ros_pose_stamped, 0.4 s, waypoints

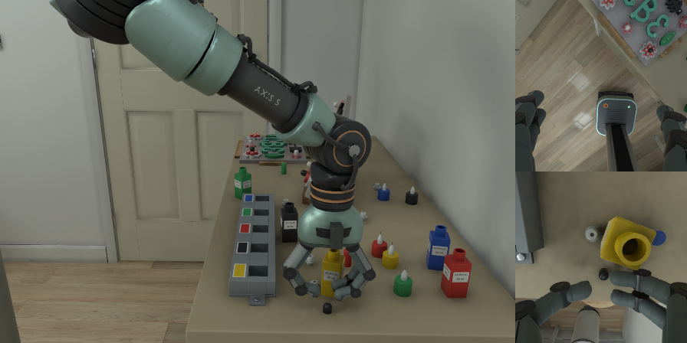R 255 -598 29, -1 0 -100, 78 -62 -1, 19, tips 0 -18 130, 12 17 130, -12 17 131. L 578 186 286, 0 0 -100, 0 -100 0, 126, tips 0 75 145, 12 -74 147, -12 -74 147. Base. Camera -192 -948 420, 63 70 -33, 74 -67 0
right_pose: {position: {x: 0.2546, y: -0.5978, z: 0.0290}, orientation: {x: -0.900, y: -0.435, z: 0.003, w: 0.002}}
right_gripper: {position: 0.0186}
right_thumb: {thumb_x: 0.0000, thumb_y: -0.0184, thumb_z: 0.1297}
right_index: {index_x: 0.0115, index_y: 0.0172, index_z: 0.1303}
right_middle: {middle_x: -0.0115, middle_y: 0.0173, middle_z: 0.1307}
left_pose: {position: {x: 0.5782, y: 0.1863, z: 0.2861}, orientation: {x: -1.000, y: 0.000, z: 0.001, w: 0.001}}
left_gripper: {position: 0.1261}
left_thumb: {thumb_x: 0.0000, thumb_y: 0.0751, thumb_z: 0.1454}
left_index: {index_x: 0.0115, index_y: -0.0741, index_z: 0.1465}
left_middle: {middle_x: -0.0115, middle_y: -0.0741, middle_z: 0.1465}
base: {forward: 0.0000, left: 0.0000, turn_left: 0.000}

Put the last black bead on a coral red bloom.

right_pose: {position: {x: 0.2554, y: -0.5985, z: -0.0009}, orientation: {x: -0.901, y: -0.433, z: 0.001, w: 0.000}}
right_gripper: {position: 0.0187}
right_thumb: {thumb_x: 0.0000, thumb_y: -0.0185, thumb_z: 0.1297}
right_index: {index_x: 0.0115, index_y: 0.0166, index_z: 0.1304}
right_middle: {middle_x: -0.0115, middle_y: 0.0170, middle_z: 0.1306}
left_pose: {position: {x: 0.5780, y: 0.1861, z: 0.2862}, orientation: {x: -1.000, y: 0.000, z: 0.002, w: 0.001}}
base: {forward: 0.0000, left: -0.0001, turn_left: 0.000}
